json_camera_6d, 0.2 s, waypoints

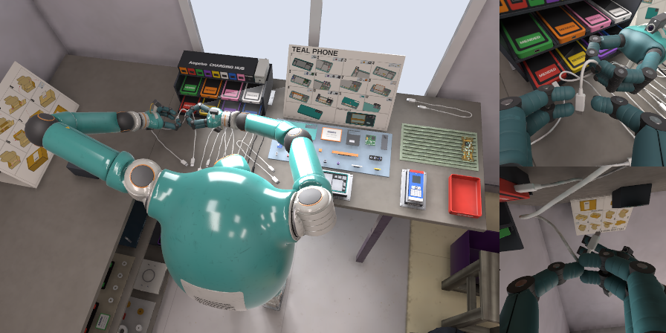R -248 -205 1526, -98 -14 15, -20 85 -49, 0, tips 0 -7 130, 12 4 131, -12 4 131. L -285 -191 1528, 67 -15 73, 63 63 -45, 18, tips 0 18 130, 12 -17 130, -12 -17 131. Base. Camera 1348, -9 -47 -88
{"right": {"position": [-0.248, -0.205, 1.526], "rotation": [0.061, 0.514, 0.856, -0.199, 0.846, -0.494], "gripper": 0.000, "thumb": [0.000, -0.007, 0.130], "index": [0.012, 0.004, 0.131], "middle": [-0.012, 0.004, 0.131]}, "left": {"position": [-0.285, -0.191, 1.528], "rotation": [0.389, -0.762, -0.518, 0.633, 0.630, -0.451], "gripper": 0.018, "thumb": [0.000, 0.018, 0.130], "index": [0.012, -0.017, 0.130], "middle": [-0.012, -0.017, 0.131]}, "base": [0.000, 0.000, 0.000]}

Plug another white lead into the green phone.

{"right": {"position": [-0.247, -0.206, 1.524], "rotation": [0.064, 0.514, 0.855, -0.196, 0.847, -0.494], "gripper": 0.000, "thumb": [0.000, -0.001, 0.126], "index": [0.012, -0.001, 0.128], "middle": [-0.012, -0.001, 0.129]}, "left": {"position": [-0.281, -0.195, 1.535], "rotation": [0.417, -0.751, -0.512, 0.591, 0.652, -0.475], "gripper": 0.017, "thumb": [0.000, 0.018, 0.129], "index": [0.012, -0.018, 0.130], "middle": [-0.012, -0.018, 0.130]}, "base": [0.000, 0.000, 0.000]}
